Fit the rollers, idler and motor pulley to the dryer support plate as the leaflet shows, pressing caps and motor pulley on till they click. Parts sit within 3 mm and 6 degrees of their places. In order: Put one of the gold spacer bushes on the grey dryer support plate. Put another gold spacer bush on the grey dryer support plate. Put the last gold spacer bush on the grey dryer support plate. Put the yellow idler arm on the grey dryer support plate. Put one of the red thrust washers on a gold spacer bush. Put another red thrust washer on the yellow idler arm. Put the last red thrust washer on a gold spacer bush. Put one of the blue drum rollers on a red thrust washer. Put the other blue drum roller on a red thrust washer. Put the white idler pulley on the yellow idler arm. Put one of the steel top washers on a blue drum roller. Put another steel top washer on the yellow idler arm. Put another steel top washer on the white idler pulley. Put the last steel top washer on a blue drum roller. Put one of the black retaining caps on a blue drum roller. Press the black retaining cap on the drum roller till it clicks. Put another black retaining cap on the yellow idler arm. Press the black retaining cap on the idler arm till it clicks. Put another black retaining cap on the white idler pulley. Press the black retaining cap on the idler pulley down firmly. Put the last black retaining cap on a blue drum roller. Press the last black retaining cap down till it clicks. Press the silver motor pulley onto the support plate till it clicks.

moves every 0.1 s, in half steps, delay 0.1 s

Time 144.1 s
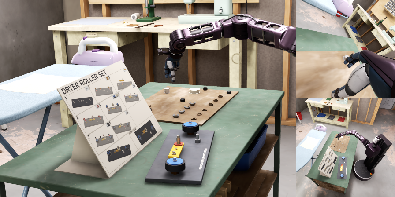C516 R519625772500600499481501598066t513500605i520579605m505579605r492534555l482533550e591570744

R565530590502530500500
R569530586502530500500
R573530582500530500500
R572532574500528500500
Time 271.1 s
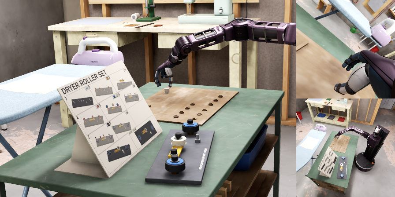C516 R511635787500600500414500551042t513512605i520567606m505566605r492534556l482533550e597578783

R511510595500512500500
R511514581500512502500
R507518556502508502500
R506518534502506500500
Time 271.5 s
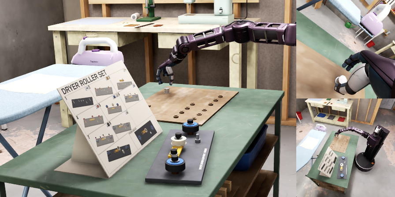C516 R513638805500600499419500559042t513512605i520567606m505566605r492534556l482533550e598580784

R503510514
hold
hold
hold
hold
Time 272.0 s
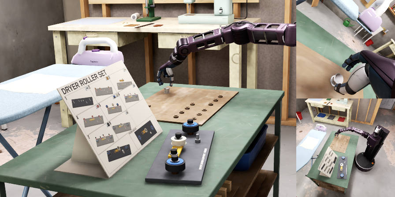C516 R513640809500600500420500560042t513512605i520567606m505566605r492534556l482533550e597581783

hold
R502500496
hold
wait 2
R506516498
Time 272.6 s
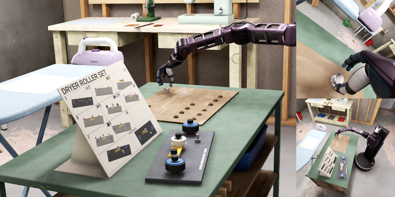C516 R513641809500600500420500560042t513512605i520567606m505566605r492534556l482533550e597581783

R510532501
R508534500
R504522500
R502510498
